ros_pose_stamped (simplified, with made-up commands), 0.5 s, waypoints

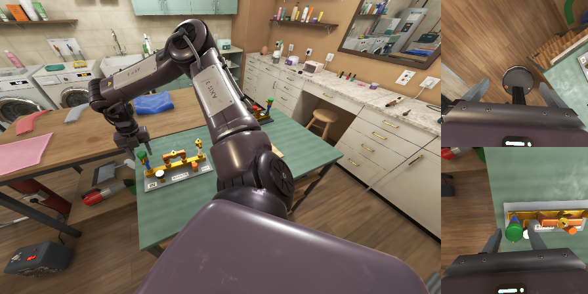R 540 -371 159, 0 0 -100, -71 -71 -1, 56. L 469 100 334, 0 0 -100, 0 -100 0, 110. Base. Head -70 44. Camera 84 -79 614, 24 -68 -69, -94 -34 0
right_pose: {position: {x: 0.5401, y: -0.3712, z: 0.1594}, orientation: {x: -0.924, y: 0.382, z: -0.001, w: 0.003}}
right_gripper: {position: 0.0557}
left_pose: {position: {x: 0.4695, y: 0.1000, z: 0.3340}, orientation: {x: -1.000, y: 0.000, z: 0.001, w: 0.001}}
left_gripper: {position: 0.1100}
base: {forward: 0.0000, left: 0.0000, turn_left: 0.000}
head: {pan: -1.228, tilt: 0.761}

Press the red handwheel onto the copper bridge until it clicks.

right_pose: {position: {x: 0.5397, y: -0.3724, z: 0.1798}, orientation: {x: -0.924, y: 0.382, z: 0.000, w: 0.002}}
left_pose: {position: {x: 0.4697, y: 0.1000, z: 0.3339}, orientation: {x: -1.000, y: 0.000, z: 0.001, w: 0.000}}
base: {forward: -0.0001, left: -0.0001, turn_left: 0.000}
